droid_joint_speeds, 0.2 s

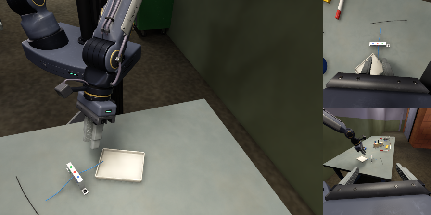R joints -5 0 -8 139 91 46 35, 382 -67 269, 52 82 -25, 85 -52 5, 110. L joints 28 19 12 110 -37 25 158, 490 356 111, 42 3 -91, -45 -86 -23, 30. Torso joints 532. Camera 783 602 589, -71 -17 -69, -34 94 11

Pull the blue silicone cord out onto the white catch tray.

[0.00, -0.01, 0.00, 0.01, 0.00, 0.00, 0.00, 0.00, -0.91, 0.51, -0.82, -0.37, -0.08, 0.22, 0.35, 0.73, 0.001]
